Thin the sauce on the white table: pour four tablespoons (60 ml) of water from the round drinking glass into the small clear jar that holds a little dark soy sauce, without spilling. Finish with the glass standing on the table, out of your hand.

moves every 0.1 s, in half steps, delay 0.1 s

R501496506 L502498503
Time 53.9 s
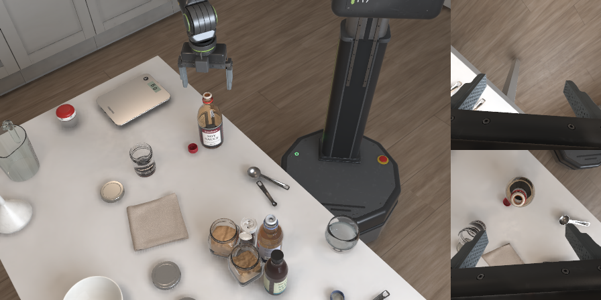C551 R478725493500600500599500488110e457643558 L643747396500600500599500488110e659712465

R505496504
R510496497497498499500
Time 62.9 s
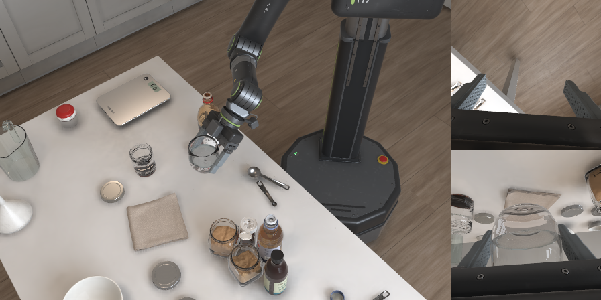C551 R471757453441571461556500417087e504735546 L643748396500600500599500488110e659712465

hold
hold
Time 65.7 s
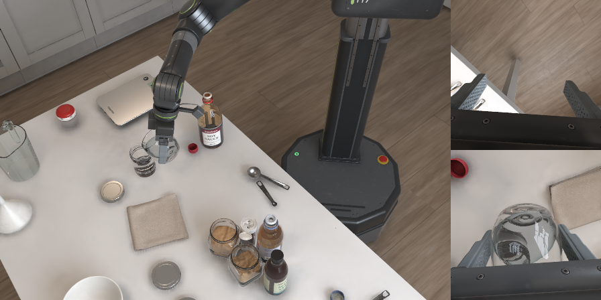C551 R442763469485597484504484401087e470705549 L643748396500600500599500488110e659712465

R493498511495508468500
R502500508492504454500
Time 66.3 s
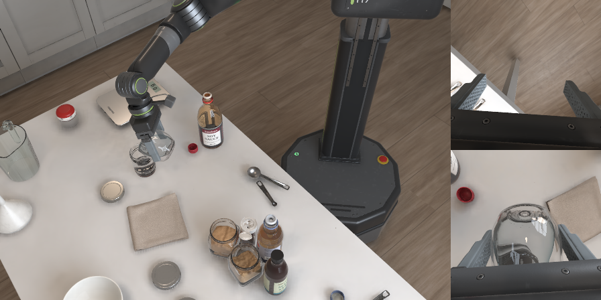C551 R442764470524594476492477403087e467700546 L642748396500600500599500488110e659712465

R507494500499500494500
R505494501499500494500
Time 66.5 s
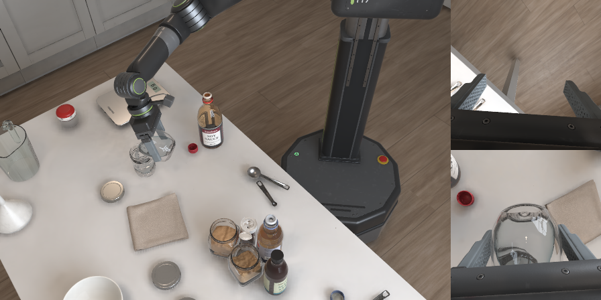C551 R443764469527593475492477403087e467700545 L643748396500600500599500488110e659712465

R504494502499500494500
R502494503499500494500
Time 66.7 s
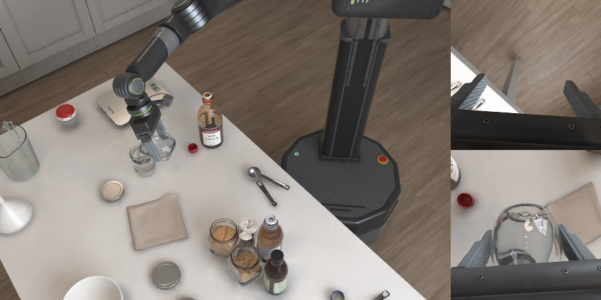C551 R443764469529592475491477403087e467700544 L643748396500600500599500488110e659712465

R502494503499500494500
R502494503499500494500
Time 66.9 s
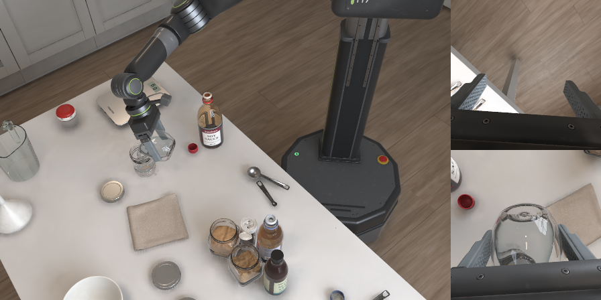C551 R443764470532591475491477403087e467700544 L643748396500600500599500488110e659712465

R503494501497500495500
R501494502499500494500
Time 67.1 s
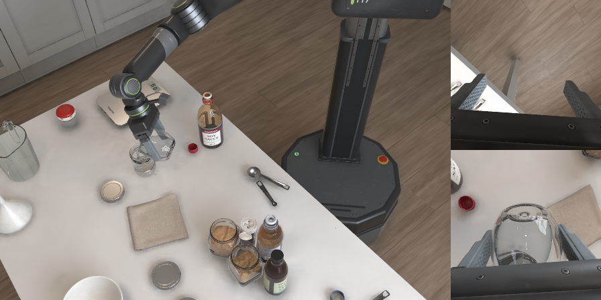C551 R443764469534591474490476403087e467700543 L643748396500600500599500488110e659712465

R502492503499500494500
R502494503499500494500
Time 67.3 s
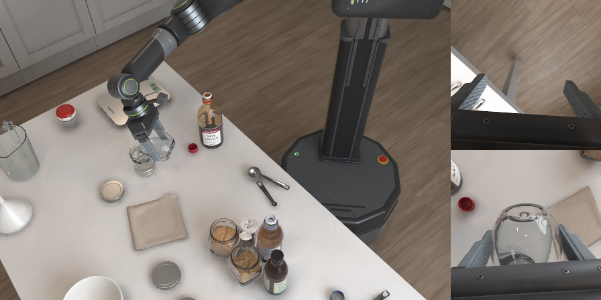C551 R443763469536590474490476404087e467700542 L643748396500600500599500488110e659712465

R502494503500500500500
R498498504505500525500
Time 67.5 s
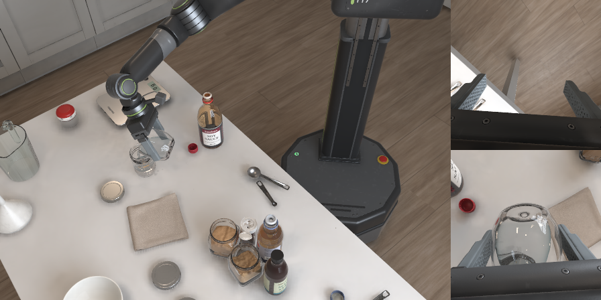C551 R442763470537589474489476404087e467700542 L643748396500600500599500488110e659712465

R491498505510500549500
R491494505509500548500
